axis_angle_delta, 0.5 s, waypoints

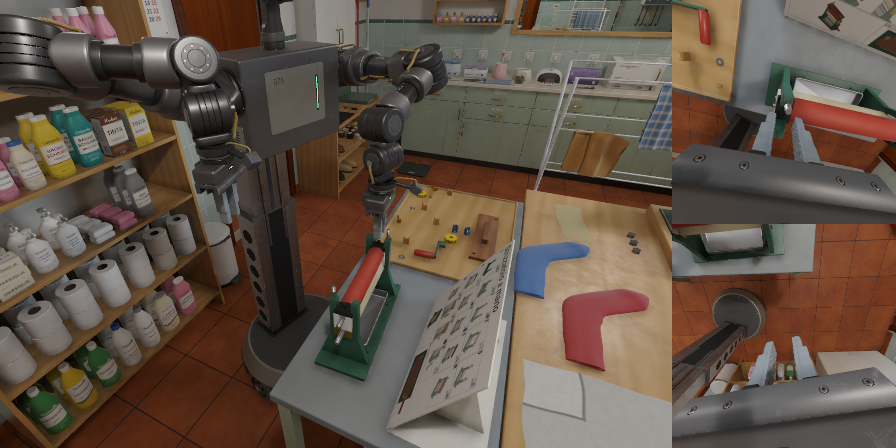R 349 -391 1230, 0 0 -100, 48 -88 0, 24. L 481 -47 1068, 1 -1 -100, 35 -94 1, 24. Base. Camera 948 -690 1614, -58 60 -55, 73 69 -3

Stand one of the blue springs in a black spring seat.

right position: -0.1 0.0 0.0; rotation: -0.22 0.22 -0.95 0.1
left position: 0.5 10.7 4.3; rotation: 0.00 0.02 1.00 28.2; gripper: 3.8
base: 0.0 0.0 0.0
